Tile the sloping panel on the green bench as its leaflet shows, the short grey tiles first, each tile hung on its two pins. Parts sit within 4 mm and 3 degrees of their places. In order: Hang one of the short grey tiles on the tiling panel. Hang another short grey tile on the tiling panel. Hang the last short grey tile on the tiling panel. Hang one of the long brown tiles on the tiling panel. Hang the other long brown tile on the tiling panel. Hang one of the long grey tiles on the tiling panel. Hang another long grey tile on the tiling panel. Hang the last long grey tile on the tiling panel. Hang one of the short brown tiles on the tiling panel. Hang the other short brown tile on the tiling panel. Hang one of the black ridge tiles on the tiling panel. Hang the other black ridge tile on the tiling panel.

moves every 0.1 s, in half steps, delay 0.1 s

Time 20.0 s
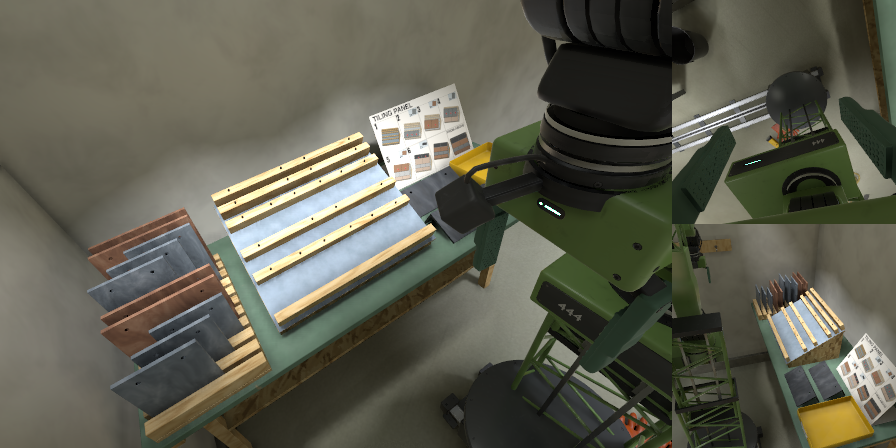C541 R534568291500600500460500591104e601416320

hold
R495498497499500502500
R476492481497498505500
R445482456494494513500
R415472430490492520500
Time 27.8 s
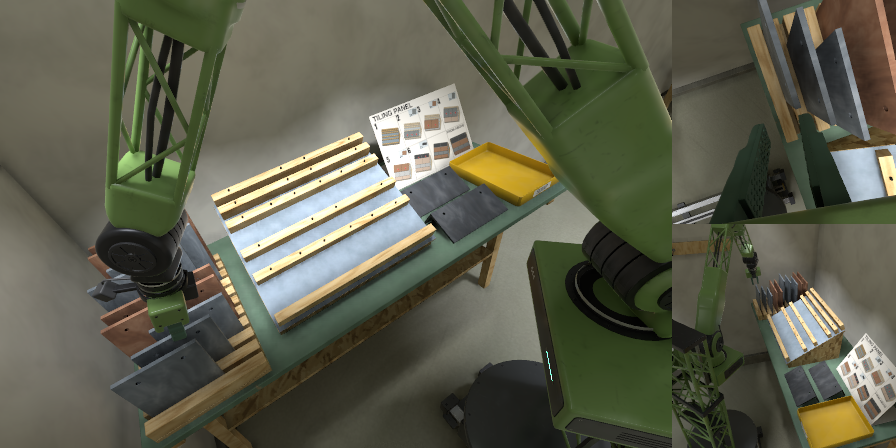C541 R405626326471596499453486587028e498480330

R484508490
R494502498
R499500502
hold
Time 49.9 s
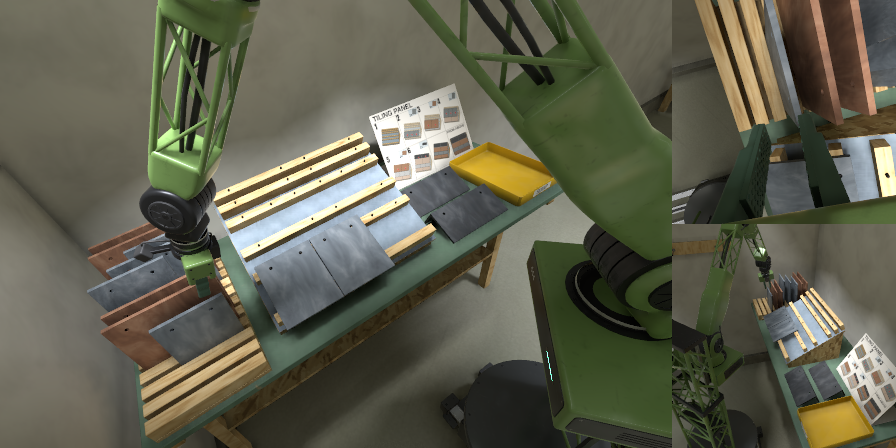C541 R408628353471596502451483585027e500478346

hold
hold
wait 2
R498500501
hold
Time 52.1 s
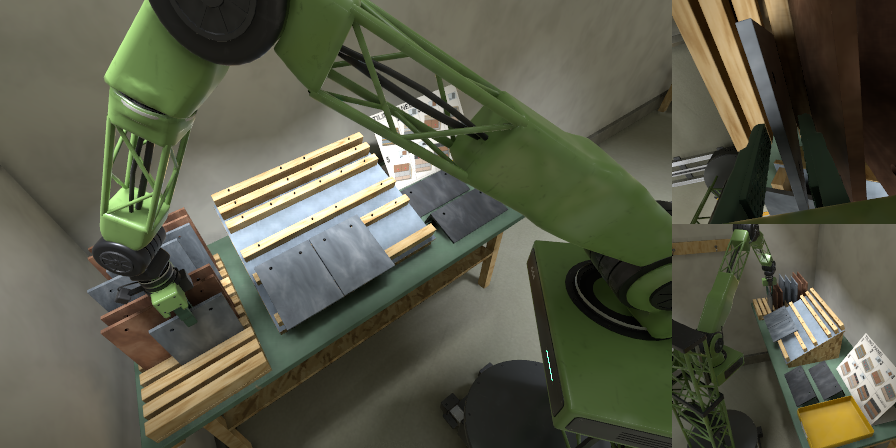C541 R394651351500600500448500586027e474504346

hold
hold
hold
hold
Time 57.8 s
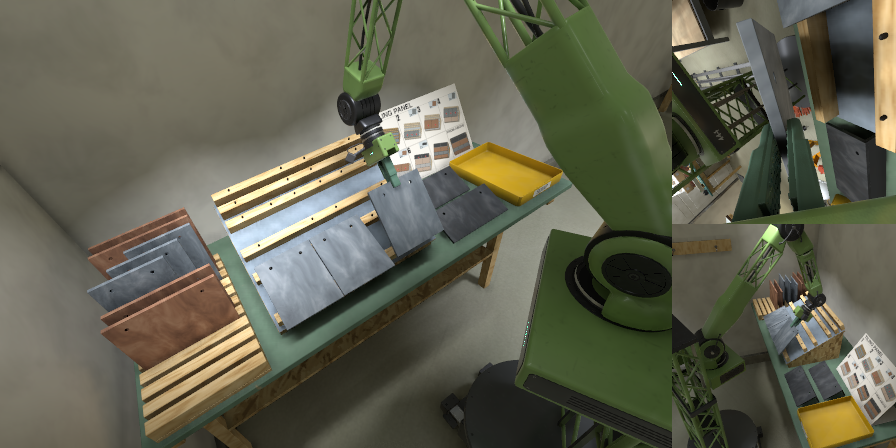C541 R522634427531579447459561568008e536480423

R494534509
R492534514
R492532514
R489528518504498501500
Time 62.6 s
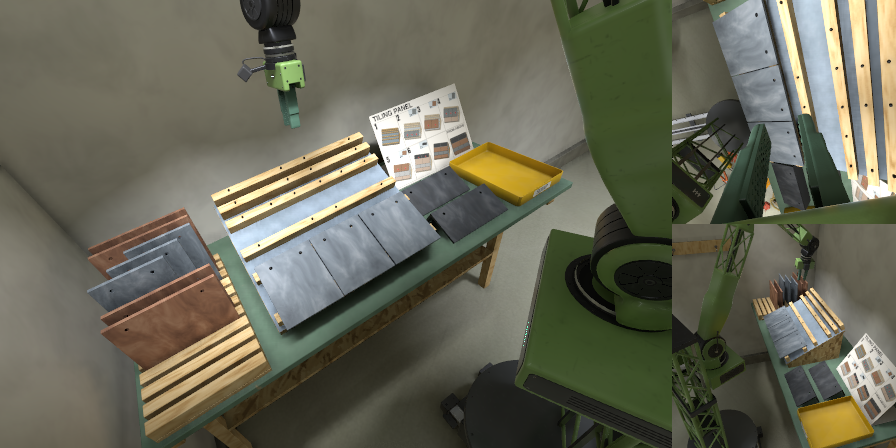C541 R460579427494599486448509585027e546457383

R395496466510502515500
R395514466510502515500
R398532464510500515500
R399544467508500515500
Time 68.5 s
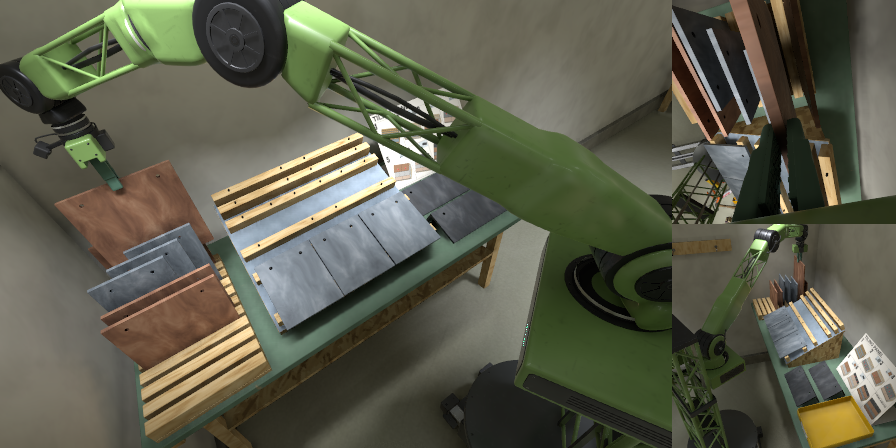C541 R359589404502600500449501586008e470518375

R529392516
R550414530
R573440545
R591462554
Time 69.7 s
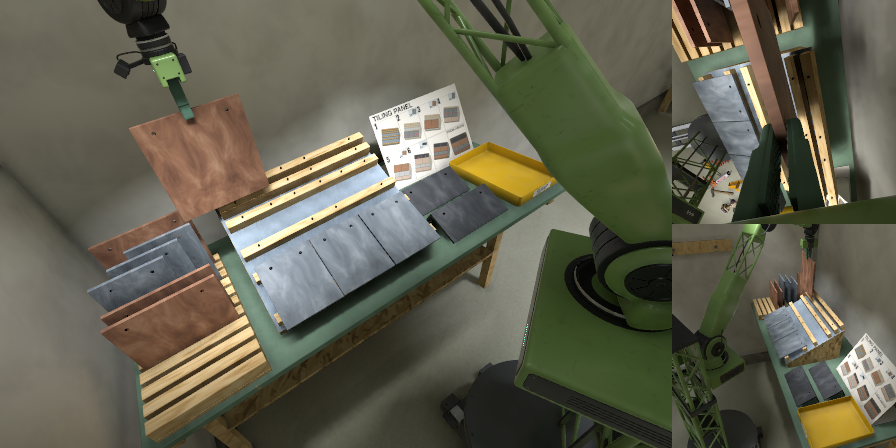C541 R411568429500600500448500586008e515475383

R607516496
R606520489497500495500
R604522484497500495500
R601526480
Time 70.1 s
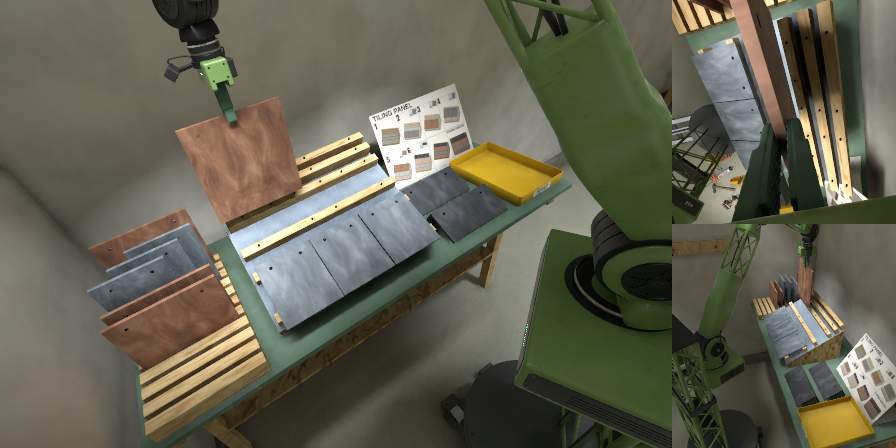C541 R431574429501600498448502585008e526467382

R601526480497500497500
R603524478497500495500
R601524478495500495500
R601526478495500497500
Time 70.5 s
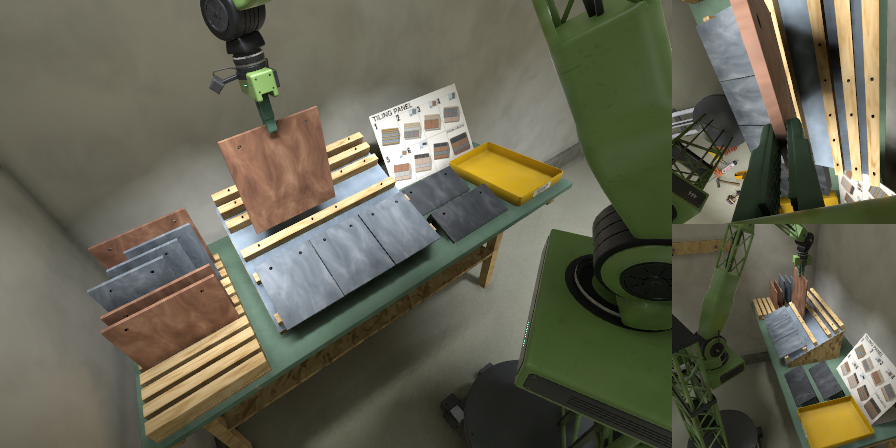C541 R453582424502600496448505585008e539460379

R603524480
R603526480497500495500
R601526478495500495500
R601526480
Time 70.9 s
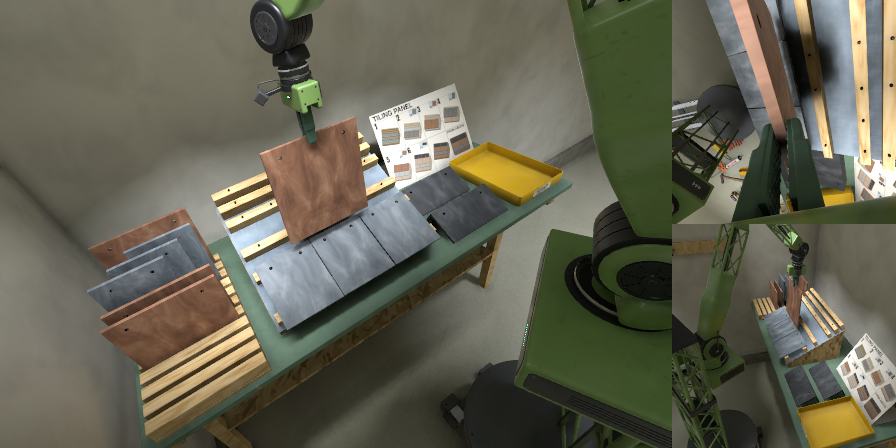C541 R478591419504600494448507585008e553453376

R602526482495500497500
R603524478495500497500
R601524478495500495500
R596524480497500495500
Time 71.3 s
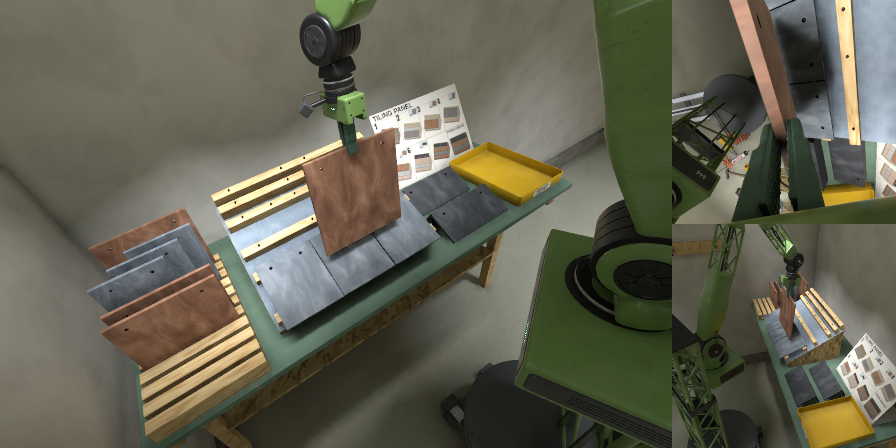C541 R500599415505599491448510585008e562450375

R586522482495500497500
R568514487
R544506491
R518500495
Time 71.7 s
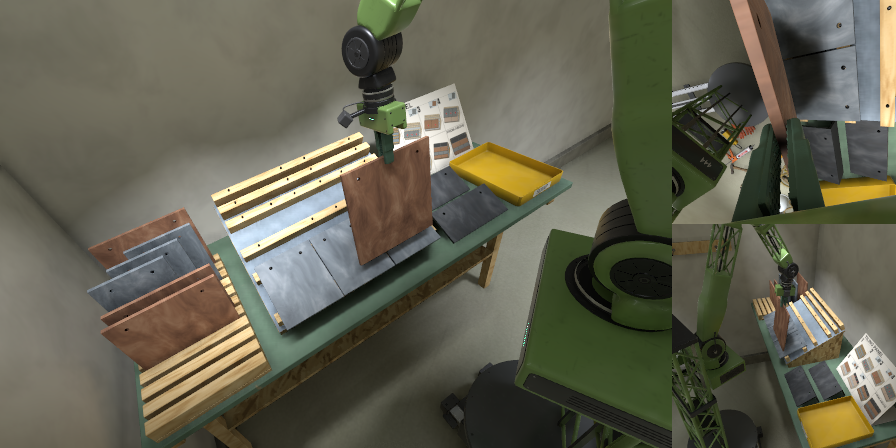C541 R516604412507599490449512585008e566449375

hold
R502492501499500498500
hold
hold
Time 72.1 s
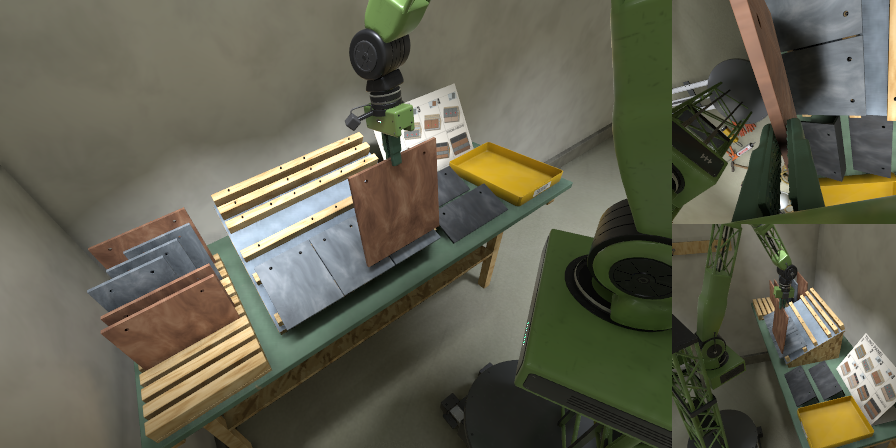C541 R519605411507599489449513585008e567449375

R498504506
R492518508
R488524515496500499500
R487520524
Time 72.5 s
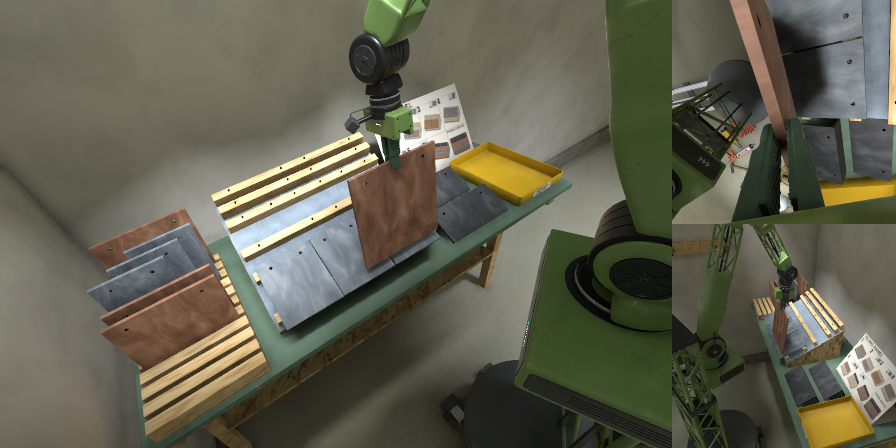C541 R517609412506599488448513585008e563451379

R479512534495500497500
R469508547490502497500
R462516562492502498500
R459524568496500499500
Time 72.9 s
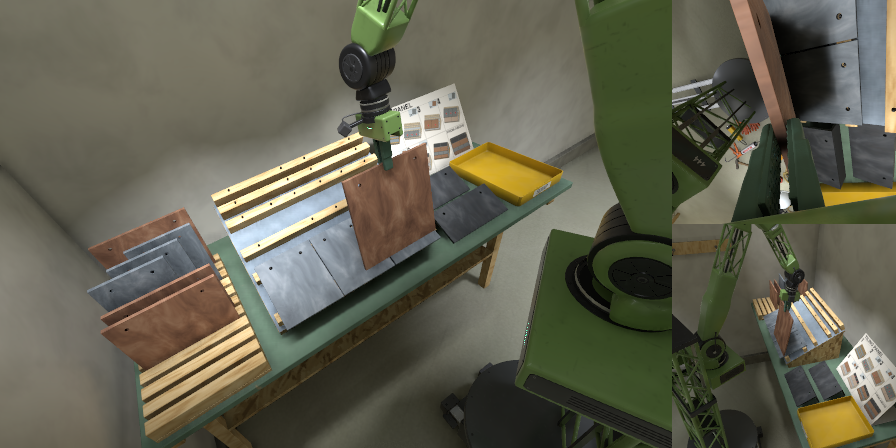C541 R513612420511598482450522584009e554457390

R458532570496500499500
R459538568497500497500
R461546562497500497500
R466552555497500497500
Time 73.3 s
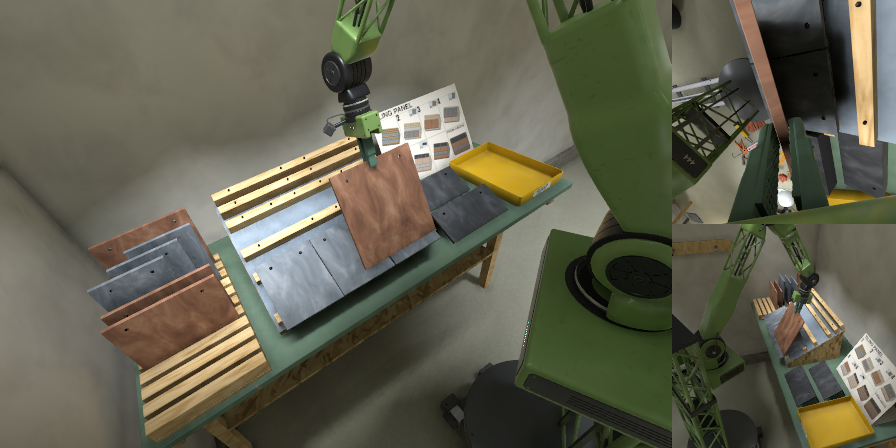C541 R505618433515596475451529582012e546464402

R470560550496500499500
R473568545496500499500
R476566537498500499500
R481558532500500500500
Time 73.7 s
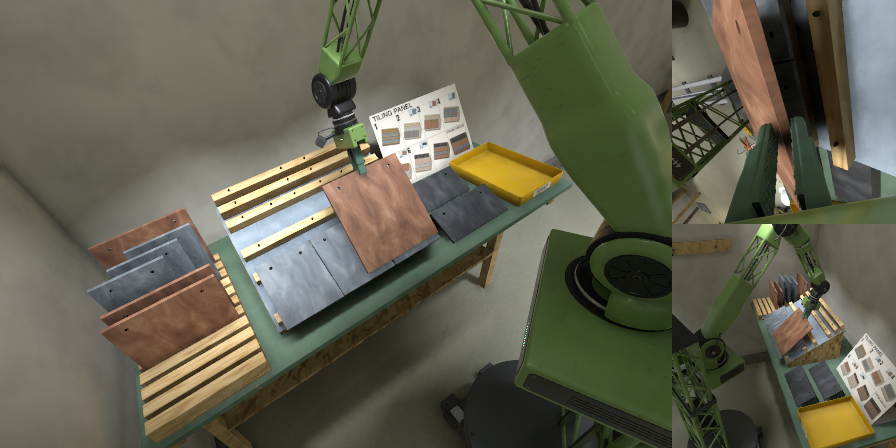C541 R499631443519593468452537580015e534478417

R486546523500500500500
R489538518500500500500
R492532514
R495526511501500502500
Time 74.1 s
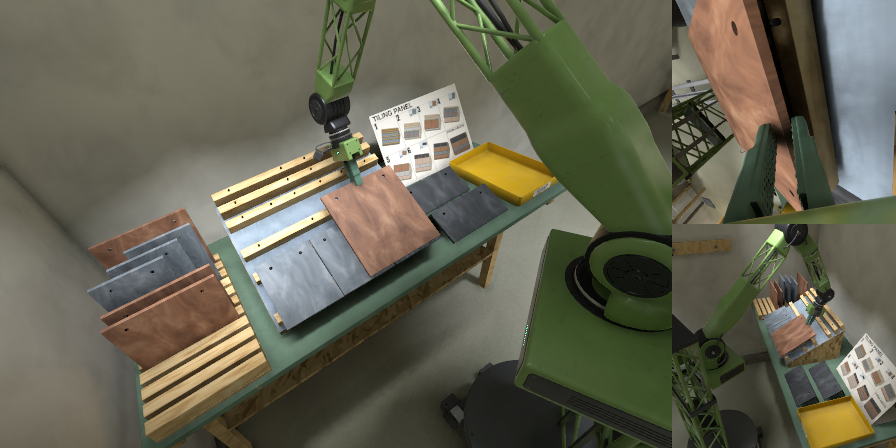C541 R496643448522591465453541578016e526488426

R496514507
hold
hold
hold
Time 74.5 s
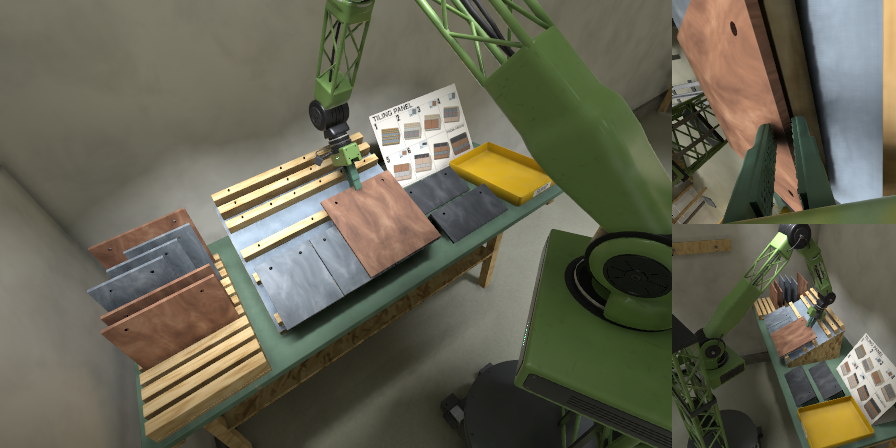C541 R495647450522591464453542578016e524492429

R497502505
R496506507
R496508507
R497508505
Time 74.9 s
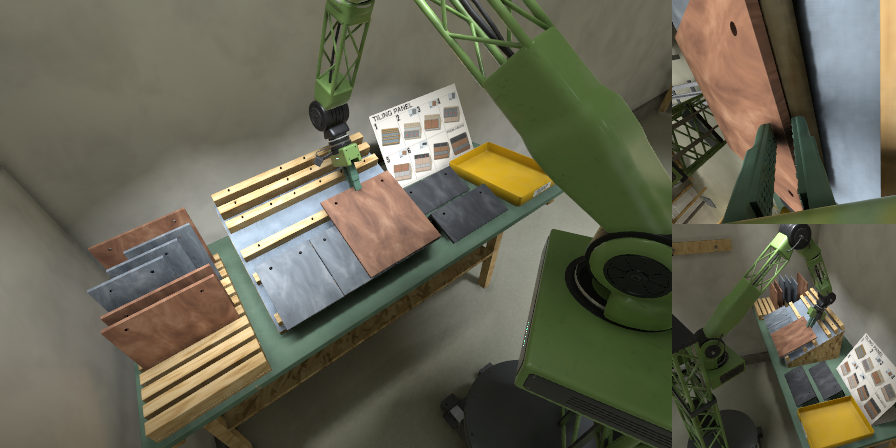C541 R495648450522591464453542577017e524493429

R497508503
R498508501
R499504502
R499500502500500500510
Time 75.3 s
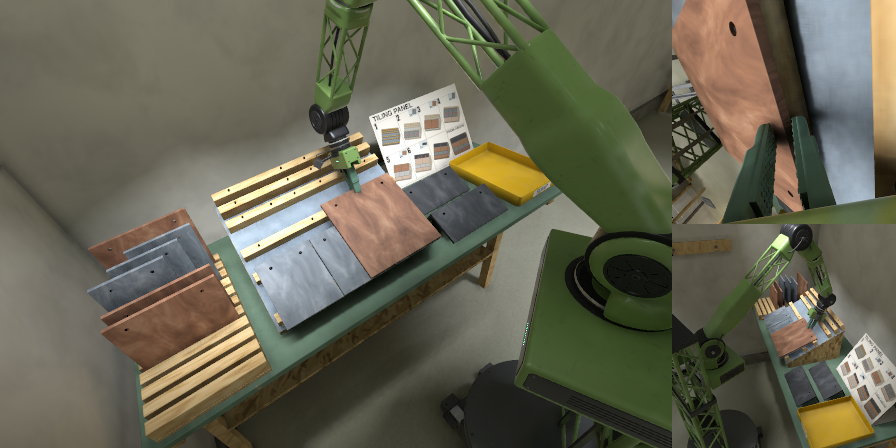C541 R494650450522591464453542577017e523494431

R499500502500500500509
hold
hold
hold
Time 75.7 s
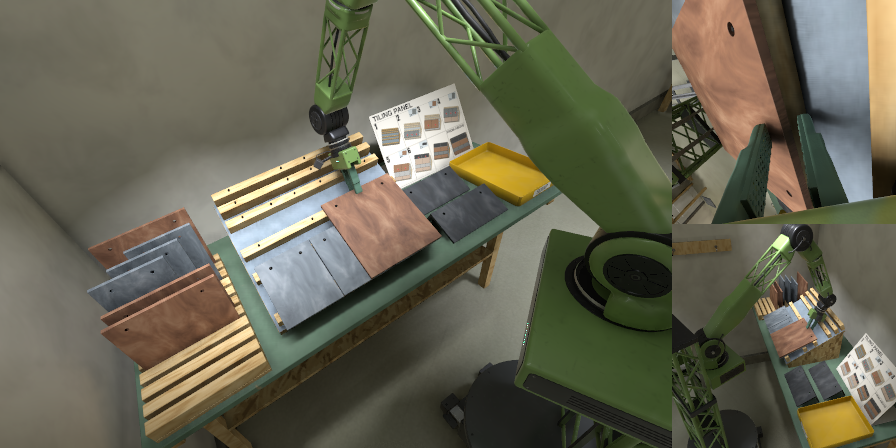C541 R494651451522590463453543577026e522495431

hold
hold
R496482507500500500503
R489464511500500500503
R475442508503500503500
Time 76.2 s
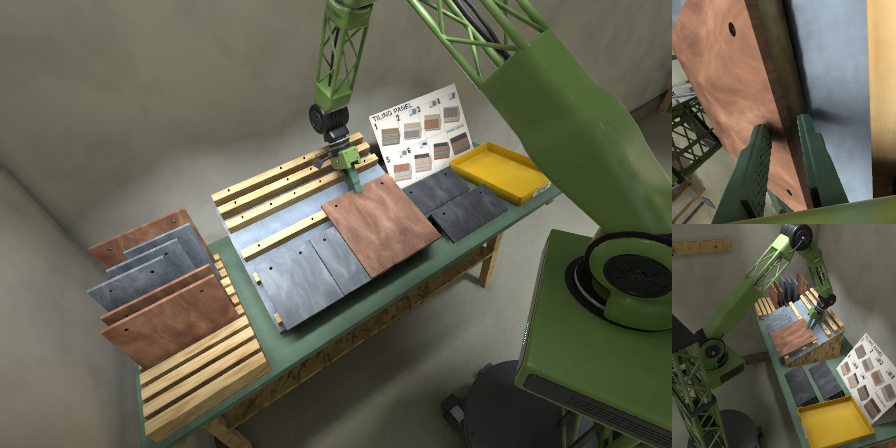C541 R494648452522591464453542578029e524493430

R459426499505500505500
R445416487506502508500
R437416479508502510500
R434418474508500510500
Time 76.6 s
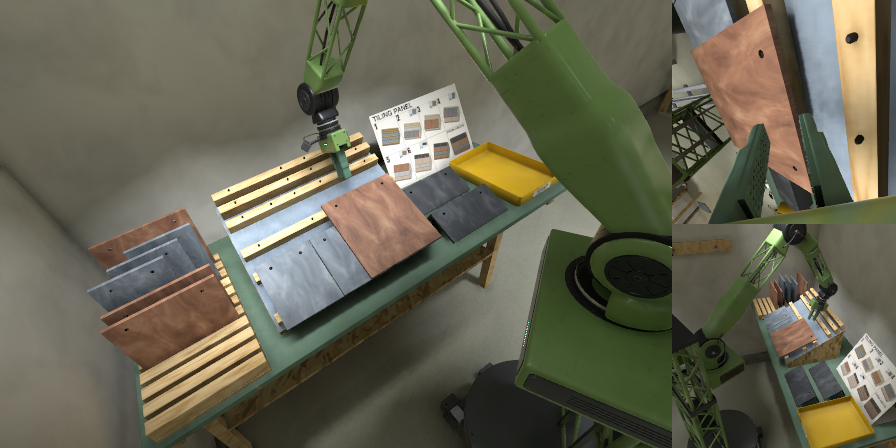C541 R484632451517593467452537580029e527483418

R434418474508500510500
R433418474508502510500
R430418475508502510500
R429422473509502513500
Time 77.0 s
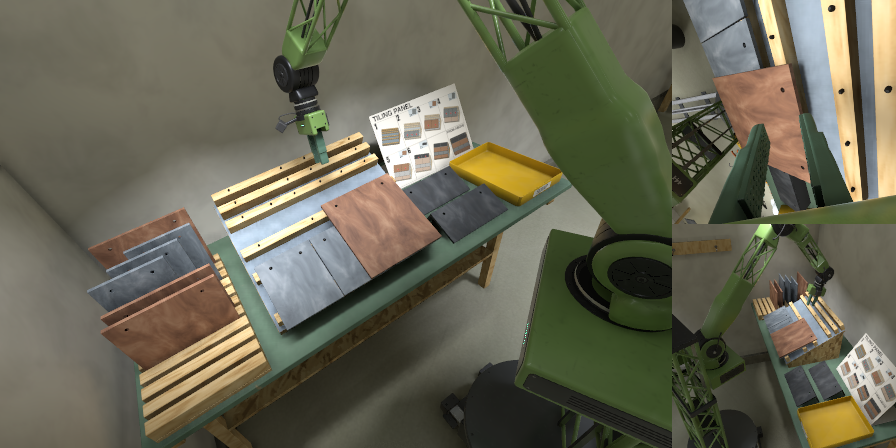C541 R469613445510596473450528582029e529475406

R423428471509500513500
R418438467508502515500
R407448467510502515500
R404460464512502516500
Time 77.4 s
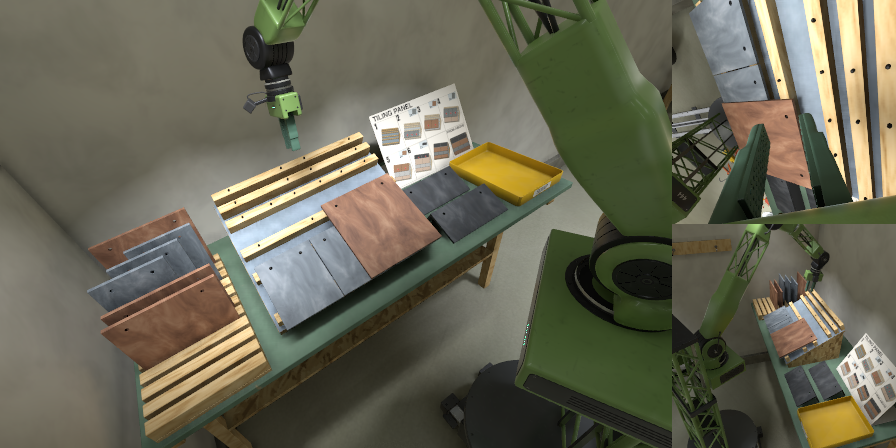C541 R452599438500598480449517584029e529470395

R399472460512502518500
R396488462512502518500
R396500462514502518500
R394512461514502518500
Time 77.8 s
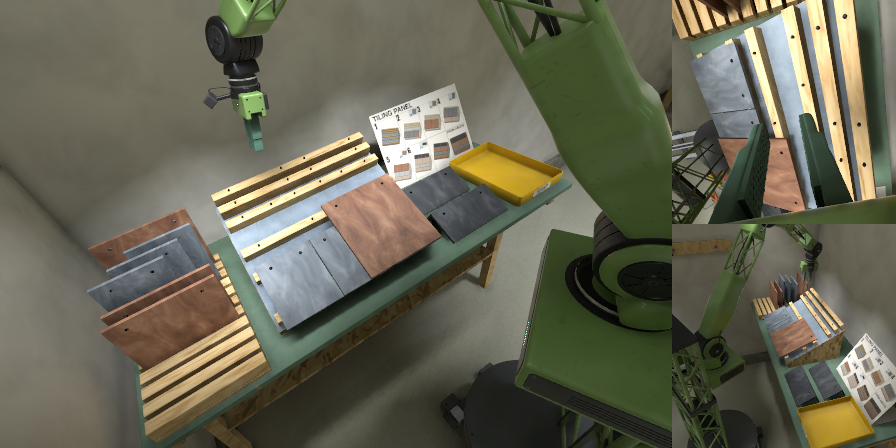C541 R433593431489599488448505585029e525471389

R397522460512502518500
R396530462512502518500
R398534462514502518500
R400536463514502518500
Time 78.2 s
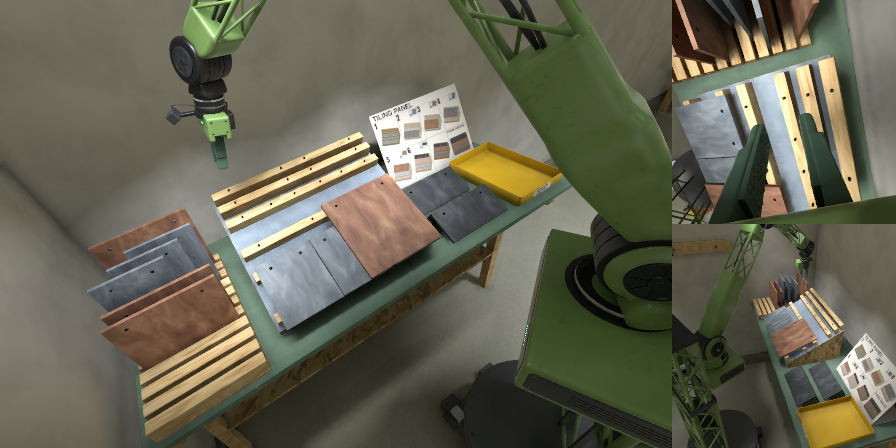C541 R407598421475597499450488586029e511477382

R400536463512500518500
R406536466512500516500
R413532468510502515500
R434524474509502513500
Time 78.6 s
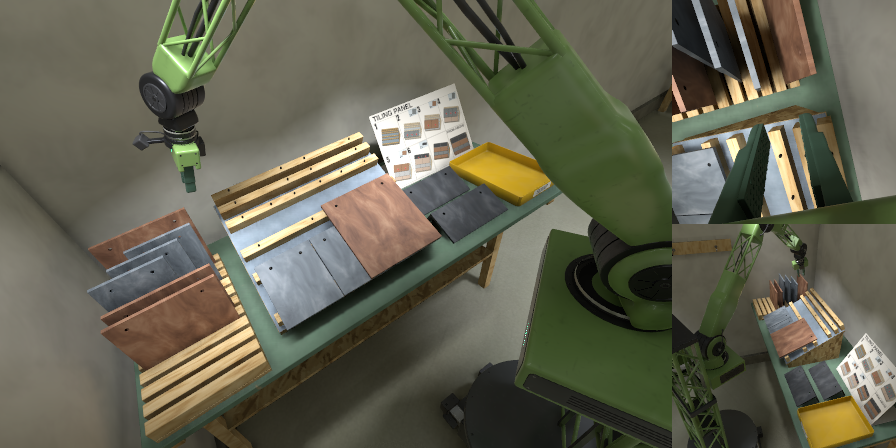C541 R388604414466594507452476585029e502483378

R457516484506502510500
R479508492503500505500
hold
hold
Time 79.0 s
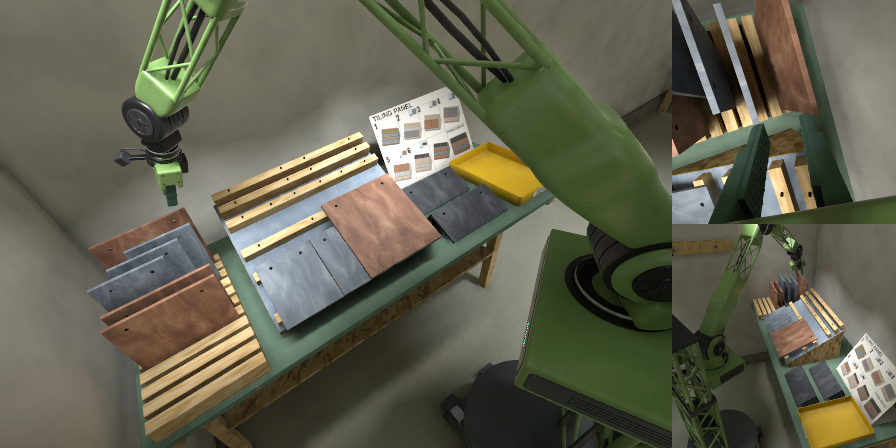C541 R378608410460591511455469584029e496487375

hold
R484506500500500494500
R465512499497500487500
R440520498494500478500
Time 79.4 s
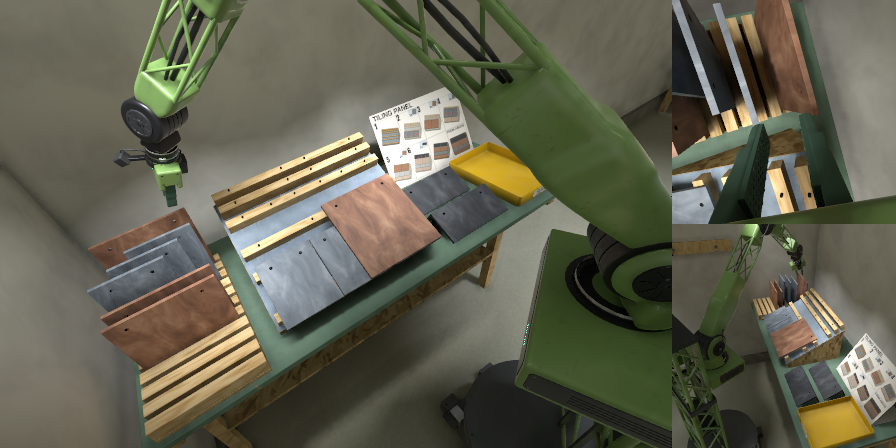C541 R377608410461591511454470584029e495489375

R428520499491500473500
R424522496491500473500
R431522496493500473500
R436518497494500476500
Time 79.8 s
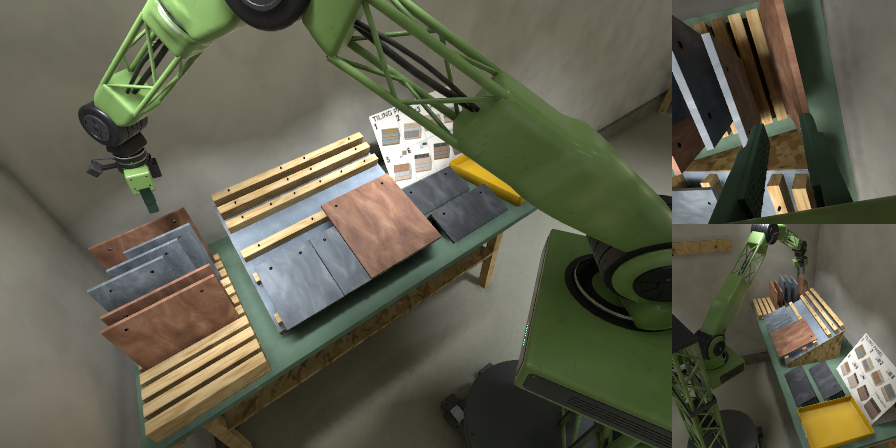C541 R361613410482598505450486585029e474513378

R443528497495500480500
R451538497495500482500
R461546498496500484500
R475556500498500491500
